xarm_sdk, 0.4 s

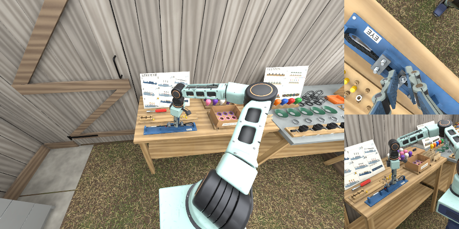R 512 32 81, 0 1 -100, -83 56 0, 17. Base. Camera 0 126 725, 68 -8 -73, -12 -99 0
arm.set_servo_cartesian([511.9, 31.7, 81.5, 179.9, 0.5, -123.9])
arm.set_gripper_position(107)
base.move(0.0, 0.0, 0.0)

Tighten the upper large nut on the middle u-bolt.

arm.set_servo_cartesian([508.7, 37.6, 81.1, 179.9, 0.4, -168.6])
arm.set_gripper_position(54)
